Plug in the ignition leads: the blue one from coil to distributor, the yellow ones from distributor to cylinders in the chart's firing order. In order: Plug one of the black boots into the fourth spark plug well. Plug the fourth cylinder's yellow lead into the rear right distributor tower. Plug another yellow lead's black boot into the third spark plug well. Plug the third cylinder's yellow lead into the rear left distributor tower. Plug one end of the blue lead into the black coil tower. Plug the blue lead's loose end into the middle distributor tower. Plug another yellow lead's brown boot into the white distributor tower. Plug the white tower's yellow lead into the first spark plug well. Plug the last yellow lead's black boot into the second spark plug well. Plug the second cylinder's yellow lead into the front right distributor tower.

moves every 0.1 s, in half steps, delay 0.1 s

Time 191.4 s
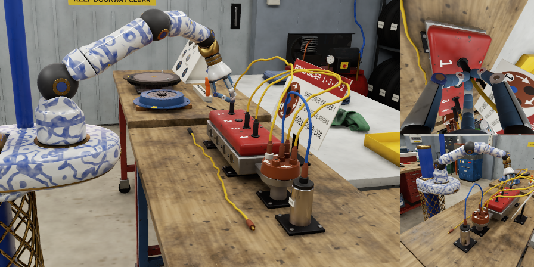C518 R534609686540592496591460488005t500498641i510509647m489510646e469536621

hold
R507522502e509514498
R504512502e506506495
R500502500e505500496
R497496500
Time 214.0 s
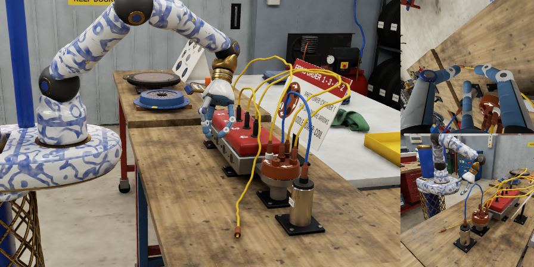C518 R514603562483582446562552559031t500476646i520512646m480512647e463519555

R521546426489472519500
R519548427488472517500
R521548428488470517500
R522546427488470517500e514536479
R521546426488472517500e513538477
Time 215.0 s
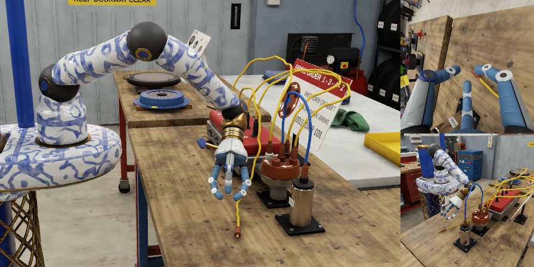C518 R524631523491565425507576565031t500476646i520512646m480512647e472540544

R501530502499498498500
hold
hold
hold
R513510487500502500500
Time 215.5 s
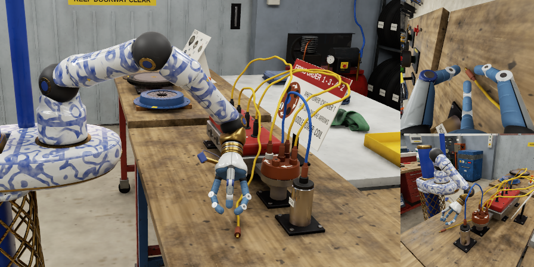C518 R525639522493564424506577564031t500476646i520512646m480512647e474545544

R526524475500504500500
R528532474
R521534478500502500500
R513534487e509538495
R506532495
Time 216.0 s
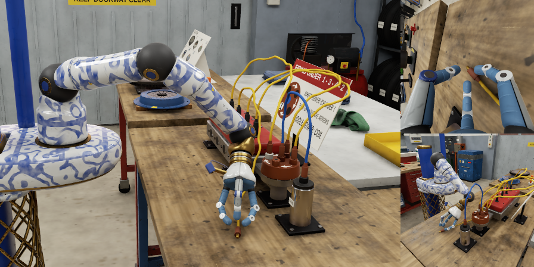C518 R530645517490564424508577564031t500476646i520512646m480512647e477552544

R502528499
R498524501
R497518500i500502501
Rm501505501
Rt500504499i496504500m505504500
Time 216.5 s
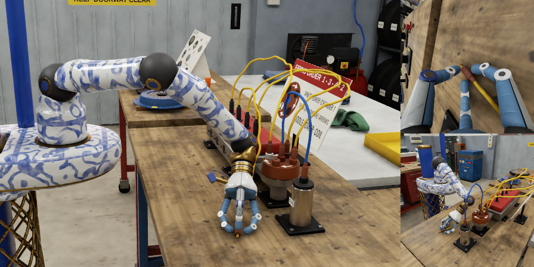C518 R531651517491564424508577564027t500476646i519505645m480505645e479557544

R499510496t500509496i491501497m511501497
Rt500513495i485498494m516498494
Rt500510496m513499495
Rm511499496
Ri489499497
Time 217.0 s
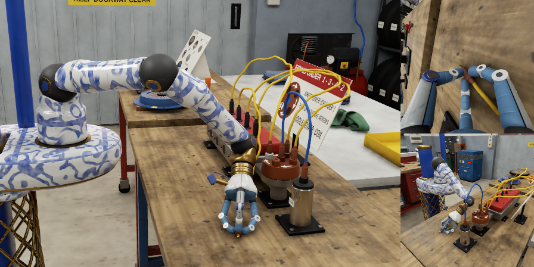C518 R531651516491564424508577564012t500485643i514503642m486502642e479558544

hold
Ri489499496
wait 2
R499478498
R499450498502500499500
R497428500509502495500t500503499m512498494e473442481
R496420501519504493500t500502500e458432469
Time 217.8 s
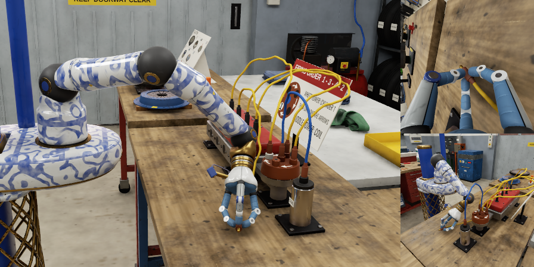C518 R530644516491565425509576565011t500488643i513504643m486503643e477553544

R494428502528504491500i488497494m513497494e450432465
R494440502531506488500e448444462
R493444501534506489500e445452462
R493446501534506489500e443458463
R492446503534506489500t500501499e445466464
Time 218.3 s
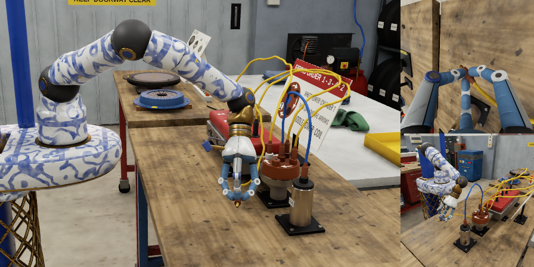C518 R529627517496584446519554582011t500488643i513504643m486504644e464537534

R495448504534508489500
R499448506533510487500
R503446510533510487500
R504448515533512487500i488498493m513498493
R508450517531514488500
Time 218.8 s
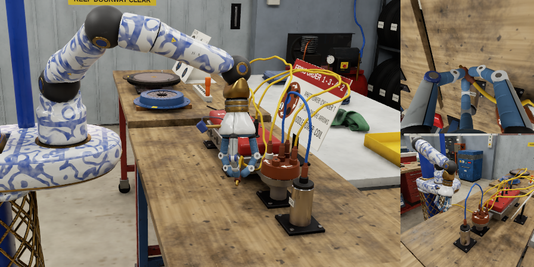C518 R529612520505597474531523592011t500487643i513504643m486504644e450529527

R510450520531514488500t500501500i487498494e477504480
R514452522531516488500i487498494e483508481
R518454527531518491500e490506487
R520456533529520492500e495506491
R523456533528520491500m513498493
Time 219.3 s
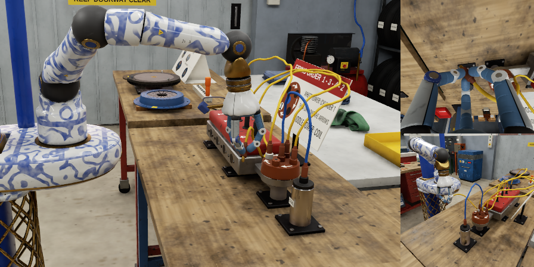C518 R532600527513599499544495589011t500487643i513504643m487504643e444529522

R523456533530520490500
R524460534530520490500
R527468538529520488500i486498493
R533484543529518488500m514498493
R539502548529516485500
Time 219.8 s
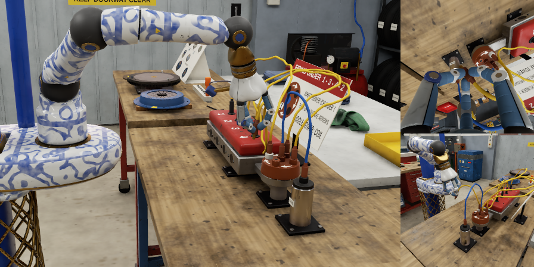C518 R541588538526593524559464572011t500487643i513504643m487504643e443530521

R549522553528512481500t500500501
R551538556527510479500
R546548553521508481500
R539554543515506486500e519546488
R528554529
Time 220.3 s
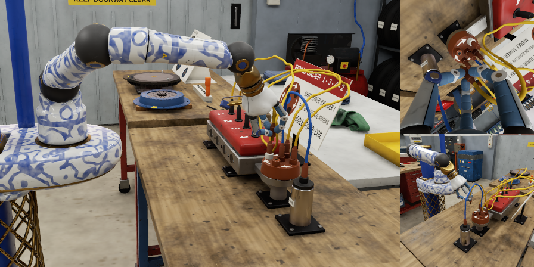C518 R553595551542581540559442556011t500487644i513504643m487504643e446538517

R519546518
R510526510
hold
Rt500500499
hold
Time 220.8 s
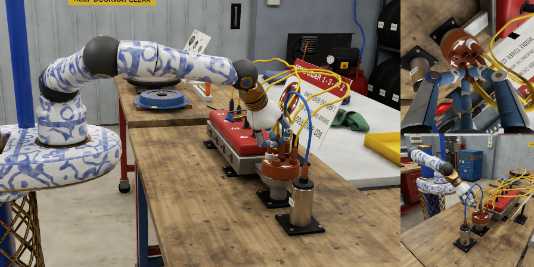C518 R558604556545579542558439553011t500487644i513504643m487504643e450545517

R498500501i485499493
R498506501501500494500
R498512501501500492500t500500501
R497514502500500490500
R497514502500500490500
